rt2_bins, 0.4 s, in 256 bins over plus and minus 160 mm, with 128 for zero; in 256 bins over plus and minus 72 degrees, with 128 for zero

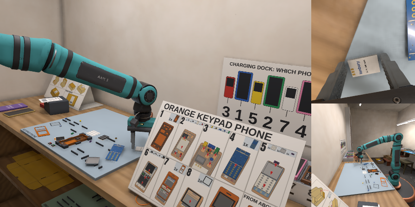R 612 -176 33, 0 0 -100, -54 84 0, 56. Base. Camera -113 -776 496, 77 57 -28, 61 -79 5

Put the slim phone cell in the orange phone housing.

0 128 128 126 128 128 128 124 128 128 128
